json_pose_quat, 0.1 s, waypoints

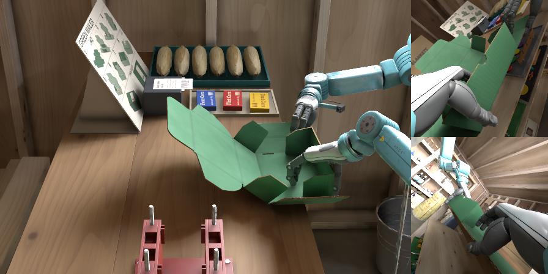R 407 -174 13, 31 66 -68, 28 62 73, 44, tips 15 17 124, 21 76 125, 4 77 125. L 405 57 11, 9 -4 -99, -89 45 -10, 83, tips 16 4 125, 21 -95 125, 4 -94 124. Base. Camera 668 1201 772, -1 -88 -48, -100 1 0
{"right": {"position": [0.407, -0.174, 0.013], "rotation": [0.085, 0.196, 0.896, 0.390], "gripper": 0.044, "thumb": [0.015, 0.017, 0.124], "index": [0.021, 0.076, 0.125], "middle": [0.004, 0.077, 0.125]}, "left": {"position": [0.405, 0.057, 0.011], "rotation": [0.029, -0.524, 0.850, -0.043], "gripper": 0.083, "thumb": [0.016, 0.004, 0.125], "index": [0.021, -0.095, 0.125], "middle": [0.004, -0.094, 0.124]}, "base": [0.000, 0.000, 0.000]}

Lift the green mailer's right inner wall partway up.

{"right": {"position": [0.413, -0.197, 0.033], "rotation": [0.079, 0.193, 0.902, 0.377], "index": [0.021, 0.075, 0.125]}, "left": {"position": [0.404, 0.059, 0.002], "rotation": [0.018, -0.525, 0.851, -0.028], "gripper": 0.081, "thumb": [0.016, 0.002, 0.125], "middle": [0.004, -0.091, 0.125]}}
